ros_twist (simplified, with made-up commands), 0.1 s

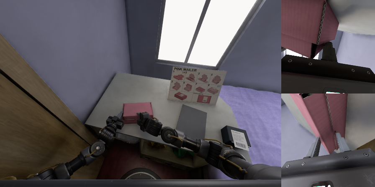R 496 14 97, 64 41 -65, -70 -4 -71, 46. L 541 143 82, 92 -31 -26, 32 95 0, 0. Base. Head 0 49. Camera 124 -1 780, 66 0 -75, 0 -100 0

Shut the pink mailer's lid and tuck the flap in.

right_twist: {linear: {x: -0.022, y: 0.003, z: -0.094}, angular: {x: 0.00, y: 0.00, z: 0.00}}
right_gripper: {position: 0.046}
left_twist: {linear: {x: 0.000, y: 0.000, z: 0.000}, angular: {x: 0.00, y: 0.00, z: 0.00}}
left_gripper: {position: 0.000}
cmd_vel: {linear: {x: 0.000, y: 0.000}, angular: {z: 0.00}}
head: {pan: 0.00, tilt: 0.00}
